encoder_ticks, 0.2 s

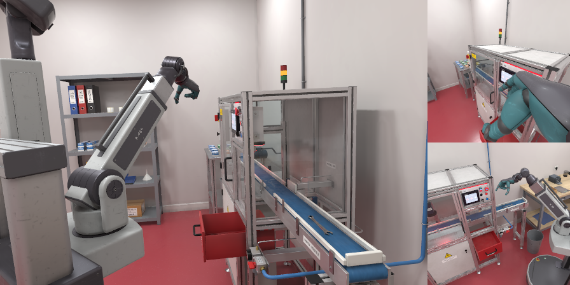R joints -4 136 64 16 -79 33, 588 128 1431, 26 57 -78, 96 -23 15, 50, tips 15 1 122, 15 94 121, 7 37 87, -9 31 78, -19 32 71. Torso joints 671. Camera -377 -820 1397, 77 63 -13, 63 -78 -5
2004,3591,64,2226,1145,2424,50,15,1,122,15,94,121,7,37,87,-9,31,78,-19,32,71,671

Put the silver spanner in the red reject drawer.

2036,3574,52,2180,1148,2388,35,15,12,111,15,84,112,6,37,88,-9,31,78,-18,33,71,671
